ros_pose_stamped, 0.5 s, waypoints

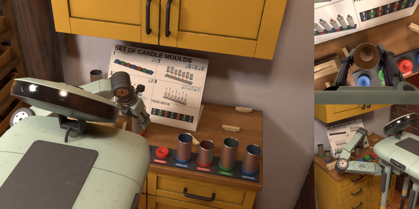R 624 -41 84, 39 -15 -91, -36 -93 0, 53. Camera -478 -339 1017, 78 16 -60, 22 -97 3
pose: {position: {x: 0.6240, y: -0.0410, z: 0.0838}, orientation: {x: 0.960, y: -0.180, z: 0.211, w: 0.040}}
gripper: {position: 0.0534}

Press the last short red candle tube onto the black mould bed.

pose: {position: {x: 0.5808, y: -0.1054, z: 0.1305}, orientation: {x: 0.918, y: -0.338, z: 0.193, w: 0.079}}
gripper: {position: 0.0408}
